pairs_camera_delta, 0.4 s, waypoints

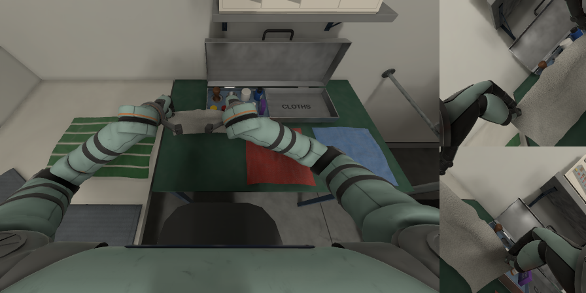R 35 -117 517, 0 19 98, 0 -98 19, 0, tips 12 37 102, 14 48 104, 4 48 104. L -167 -116 516, 0 18 98, 0 98 -18, 0, tips 14 -37 103, 14 -47 105, 3 -46 104. Base. Head 0 54. Camera 541, 0 -47 -88

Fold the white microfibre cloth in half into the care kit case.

R: position x=+0 y=-9 z=+18 thumb thumb_x=+4 thumb_y=+19 thumb_z=-10 index index_x=+2 index_y=-15 index_z=-7 middle middle_x=+0 middle_y=-6 middle_z=-3 | L: position x=+0 y=-10 z=+19 thumb thumb_x=+2 thumb_y=-20 thumb_z=-10 index index_x=+3 index_y=+16 index_z=-7 middle middle_x=+1 middle_y=+6 middle_z=-3 | base forward=+0 left=+0 turn_left=+0.0
